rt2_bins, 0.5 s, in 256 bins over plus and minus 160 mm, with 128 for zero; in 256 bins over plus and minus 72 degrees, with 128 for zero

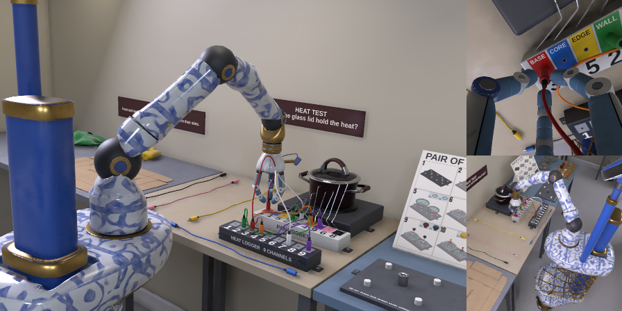R 536 -183 82, 1 0 -100, -94 -34 -1, 19, tips 0 -17 147, 15 9 147, -15 9 146. Base. Camera -822 -814 590, 84 48 -24, 50 -87 4

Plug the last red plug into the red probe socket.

0 128 128 129 128 128 128 254 128 135 128 121 124 128 134 124 128 128 128 128
